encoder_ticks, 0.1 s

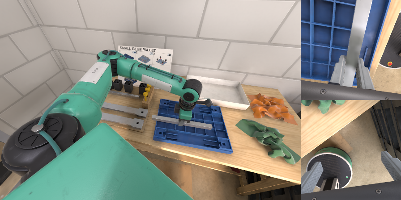R joints 91 64 -82 105 -87 98 -138, 549 -372 1044, 0 0 -100, 0 -100 0, 110. L joints 84 42 -94 119 83 -86 15, 474 145 917, -1 0 -100, -89 -46 1, 20. Torso joints 631. Base. Head 39 46. Camera 111 50 1425, 54 44 -72, 63 -78 0
3083,2774,1113,3246,1055,3167,476,110,2999,2521,984,3402,2988,1071,2223,20,631,0,0,2048,2492,2569

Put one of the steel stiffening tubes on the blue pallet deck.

3084,2774,1113,3247,1056,3168,476,110,2980,2441,972,3366,2963,1085,2275,0,631,0,0,2048,2491,2569
